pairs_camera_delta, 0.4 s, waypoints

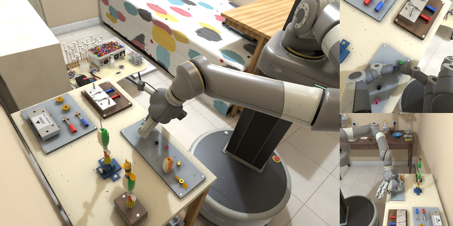R -80 34 783, -52 44 73, 34 -67 65, 15, tips 0 -21 158, 30 122 160, 0 18 160, -30 125 157. Base. Camera 623, 9 -70 -71

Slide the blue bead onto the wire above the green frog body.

position x=-1 y=+8 z=+9 grip=+1 thumb thumb_x=+0 thumb_y=+0 thumb_z=+0 index index_x=+0 index_y=+4 index_z=-4 middle middle_x=+0 middle_y=+1 middle_z=+0 ring ring_x=+0 ring_y=+1 ring_z=+0 | base forward=+0 left=+0 turn_left=+0.0
